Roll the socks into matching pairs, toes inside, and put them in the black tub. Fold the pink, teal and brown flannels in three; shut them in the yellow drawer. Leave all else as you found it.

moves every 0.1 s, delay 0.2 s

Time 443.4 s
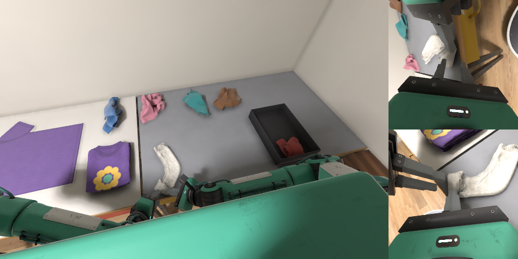C554 R474673298423560524530500596000e606627301 L466671294522568570480573435036e367606270 E488554

L501500500500500500497
L501500500500500500500
hold
hold
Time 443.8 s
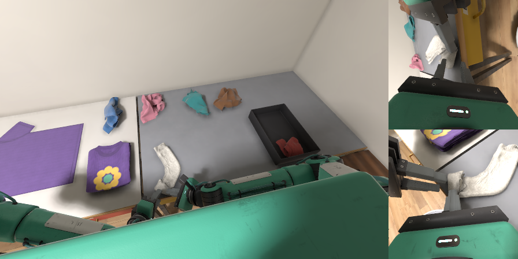C554 R474674298423560524530500596000e606627301 L466672295523563574481578440034e367608268 E488554

hold
L501499503
L502500506500500500497
L503501507
L503501506500500500497
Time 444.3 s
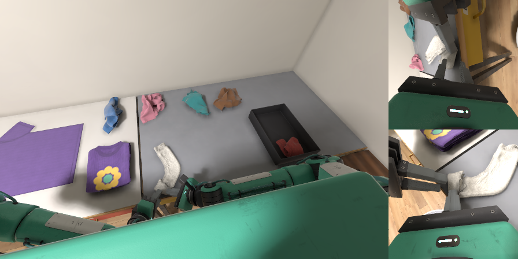C554 R474674298423560524530500596000e606627301 L467672295523563574482578440033e367608268 E488554

L502500505499500500500
L501500505499500500497
L501501504499500501500
L502501504499500501496
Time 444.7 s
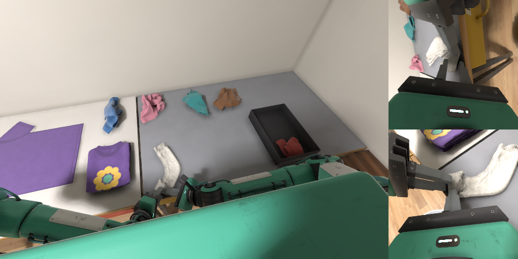C554 R474674298423560524530500596000e606627301 L468672298523563574482577440027e368608270 E488554

L502501504498500500500
L502501504498500500495
L501501504
L501502503499500501495
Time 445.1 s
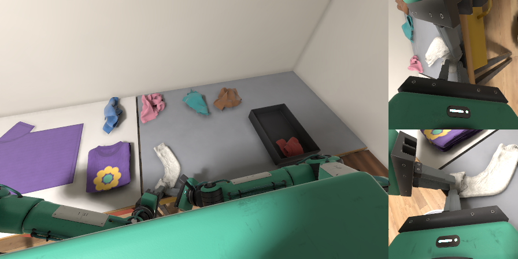C554 R474674298423560524530500596000e606627301 L468673300523565573481576438020e369607271 E488554

L501502502
L502501502499500500497
hold
L500500500500500500497
